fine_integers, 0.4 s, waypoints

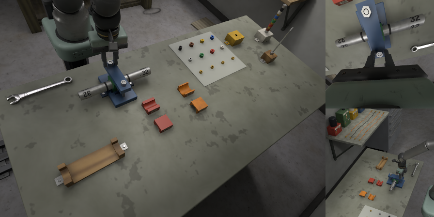R 375 17 101, 0 0 -100, -17 -99 0, 27. Camera 861 -184 631, -37 41 -83, 54 82 17
37516,1747,10054,-31287,2717,80,2652

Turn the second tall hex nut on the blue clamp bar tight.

37503,1750,10055,-29179,-11739,-49,2652
